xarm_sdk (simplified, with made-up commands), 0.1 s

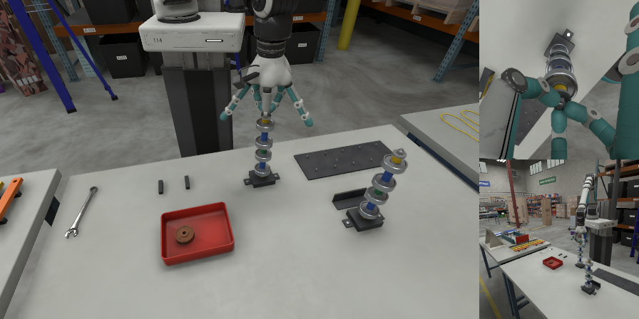R 454 300 240, 0 0 -100, -100 8 0, 10, tips 0 -12 132, 102 -33 139, 8 11 132, -7 10 132, -103 -33 138. Base. Camera 999 274 575, -74 -6 -67, -7 100 -1
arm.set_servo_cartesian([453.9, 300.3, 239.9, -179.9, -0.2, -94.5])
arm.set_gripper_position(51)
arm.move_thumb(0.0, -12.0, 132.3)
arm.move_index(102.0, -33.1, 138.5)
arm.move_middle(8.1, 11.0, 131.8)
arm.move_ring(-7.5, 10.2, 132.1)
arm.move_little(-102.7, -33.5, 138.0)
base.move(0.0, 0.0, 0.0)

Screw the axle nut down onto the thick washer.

arm.set_servo_cartesian([453.1, 299.9, 239.8, -180.0, -0.3, -120.5])
arm.set_gripper_position(0)
arm.move_thumb(0.0, -6.9, 129.1)
arm.move_index(100.0, -32.1, 139.5)
arm.move_middle(5.8, 7.9, 129.6)
arm.move_ring(-5.7, 7.2, 129.7)
arm.move_little(-99.7, -32.5, 140.0)
